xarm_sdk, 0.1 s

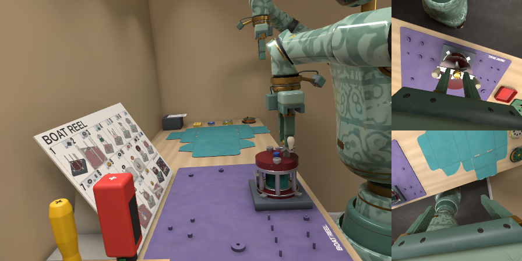R 391 -237 371, 0 0 -100, 0 -100 0, 110. L 363 265 164, 0 -1 -100, -17 99 -1, 30. Base. Camera 446 907 358, 21 -95 -24, -98 -19 -10
right.set_servo_cartesian([391.3, -237.5, 370.7, -180.0, 0.1, 0.0])
right.set_gripper_position(850)
left.set_servo_cartesian([363.2, 264.7, 164.3, -179.6, 0.1, -170.5])
left.set_gripper_position(232)
base.move(0.0, 0.0, 0.0)

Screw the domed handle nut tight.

right.set_servo_cartesian([391.3, -237.6, 370.8, -180.0, 0.1, 0.0])
left.set_servo_cartesian([363.8, 264.7, 163.7, -179.6, 0.1, -142.5])
base.move(0.0, -0.1, 0.0)
